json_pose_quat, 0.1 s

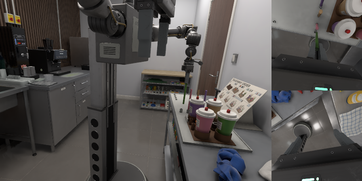R 371 -512 461, 0 0 -100, 0 -100 0, 110. L 394 291 255, 0 0 -100, 26 -97 0, 11. Base. Camera 462 -822 463, -37 89 -27, 92 39 5
{"right": {"position": [0.371, -0.512, 0.461], "rotation": [0.000, 1.000, 0.000, 0.000], "gripper": 0.110}, "left": {"position": [0.394, 0.291, 0.255], "rotation": [0.001, 0.992, 0.129, 0.001], "gripper": 0.011}, "base": [0.000, 0.000, 0.000]}

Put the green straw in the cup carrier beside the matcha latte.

{"left": {"position": [0.413, 0.276, 0.304], "rotation": [-0.001, 0.992, 0.129, -0.001], "gripper": 0.007}}
